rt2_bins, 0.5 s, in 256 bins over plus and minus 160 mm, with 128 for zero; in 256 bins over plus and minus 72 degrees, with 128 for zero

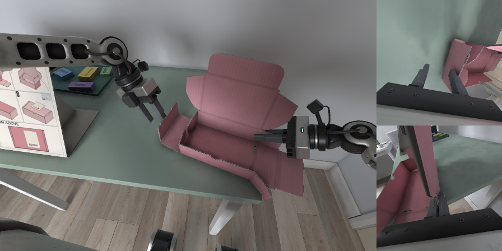R 448 -127 35, 19 87 -45, 98 -21 0, 2. L 436 185 55, -9 -42 -90, -18 -88 43, 49. Base. Head 12 50. Camera 115 16 434, 63 13 -77, 21 -98 0

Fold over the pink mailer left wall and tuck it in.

0 128 128 128 128 128 128 255 116 72 134 100 133 127 111 128 128 128 128 128
